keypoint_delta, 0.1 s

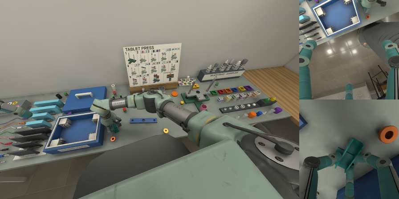R -250 661 293, 1 100 0, -87 0 -49, 33, tips 0 -27 146, 19 13 145, -19 13 145. L -406 231 109, 0 100 0, 95 0 32, 142, tips 0 82 147, 71 -41 147, -71 -41 147. Base. Camera 681, 0 78 63, 100 0 0

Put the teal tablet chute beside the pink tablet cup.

R505475502486500492512500507t500507497i498494498m502493498 L500500500500500500500500500 B500500500
